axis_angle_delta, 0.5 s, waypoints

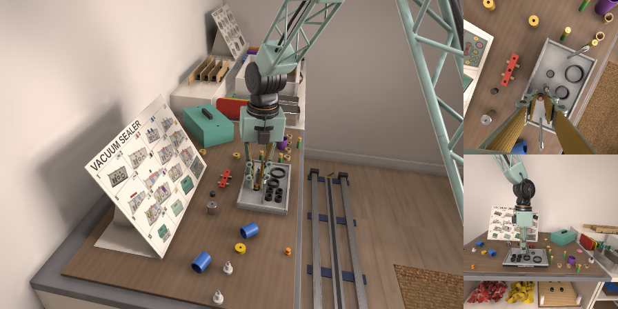R 471 -564 63, 0 0 -100, -96 -28 0, 21. Base. Camera 387 225 674, 17 -82 -55, -97 -22 2

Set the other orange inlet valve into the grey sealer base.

position: -0.3 0.7 7.6; gripper: 2.8
base: 0.0 0.0 0.0
